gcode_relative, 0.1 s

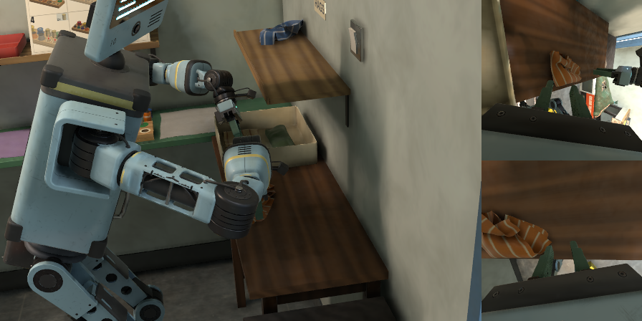R 426 -66 70, 7 17 -98, 13 -98 -16, 33. L 425 222 148, 19 -64 -75, -25 -77 59, 33. Base. Camera 252 -1578 994, 8 89 -45, 99 -13 -8

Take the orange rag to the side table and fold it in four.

T1 G91 G1 X-1.2 Y6.8 Z-4.5 A-1.3 B0.5 C-0.7 S33.3
